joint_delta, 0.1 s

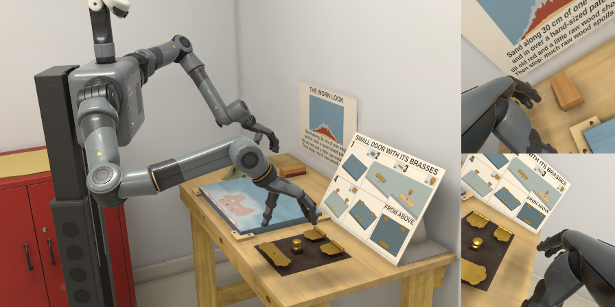R joints 10 56 -1 101 58 -67 0, 586 -428 195, 0 0 -100, 97 23 0, 96, tips 17 -13 122, 29 106 123, 6 107 125, -18 107 121. L joints 78 84 -123 109 22 -39 122, 559 388 99, 4 -4 -100, -86 -51 -1, 78, tips 17 0 123, 28 -94 124, 6 -94 125, -17 -94 121. Torso joints 774. Camera 498 -1640 803, -4 94 -33, 100 2 -5

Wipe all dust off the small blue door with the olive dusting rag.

R500500500500500500500500t500500500r500500500 L483562486500378640430501t500500500i500500500m500500500r500500500
